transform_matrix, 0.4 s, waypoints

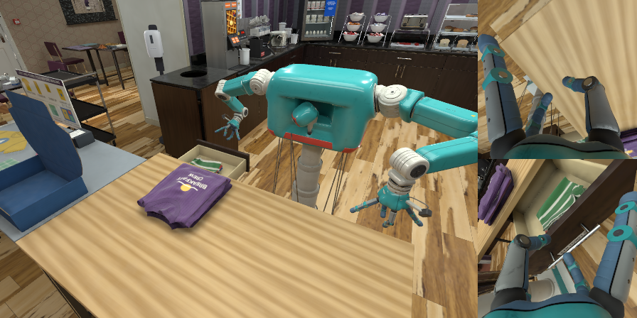R -93 -582 803, 85 -6 -52, -52 4 -85, 32, tips 0 -22 123, 96 0 108, 0 23 123, -95 0 110. L 406 350 984, 0 -1 -100, 97 23 0, 26, tips 0 20 123, 94 0 110, 0 -20 123, -96 0 109. Base. Camera 1112 254 1590, -71 -44 -55, -51 86 -2
right matrix: -0.069 -0.521 0.850 -0.093 -0.998 0.042 -0.055 -0.582 -0.006 -0.852 -0.523 0.803; gripper: 0.032; thumb: 0.000 -0.022 0.123; index: 0.096 0.000 0.108; middle: 0.000 0.023 0.123; ring: -0.095 0.000 0.110
left matrix: -0.231 0.973 0.001 0.406 0.973 0.231 -0.006 0.350 -0.006 0.000 -1.000 0.984; gripper: 0.026; thumb: 0.000 0.020 0.123; index: 0.094 0.000 0.110; middle: 0.000 -0.020 0.123; ring: -0.096 0.000 0.109
base: 0.000 0.000 0.000

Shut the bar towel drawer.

right matrix: -0.020 -0.303 0.953 -0.097 -1.000 -0.001 -0.022 -0.569 0.008 -0.953 -0.303 0.734; gripper: 0.031; index: 0.096 0.000 0.109; ring: -0.097 0.000 0.109
left gripper: 0.027; index: 0.097 0.000 0.108; middle: 0.000 -0.020 0.122; ring: -0.096 0.000 0.108
